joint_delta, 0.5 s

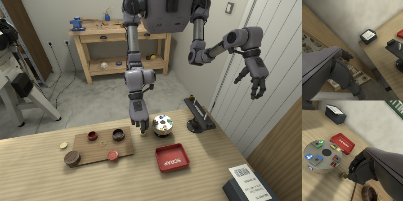R joints 21 4 96 4 -80 0, 585 -293 68, 0 0 -100, 100 0 0, 8, tips 14 35 124, 22 60 125, 5 57 125, -12 42 56, -28 40 51. L joints 39 -16 95 -16 -97 -1, 618 176 218, 0 0 -100, -100 0 0, 96, tips 15 12 123, 26 -105 124, 5 -106 125, -11 -40 66, -27 -38 60. Torso joints 657. Base. Camera 1016 -390 600, -73 22 -65, 28 96 2

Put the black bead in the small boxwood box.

R488499493498521500492t501511497i499493498m500495498r500500500l500500500 L500500501500500500500t500500500r500500500l500500501 B500500500
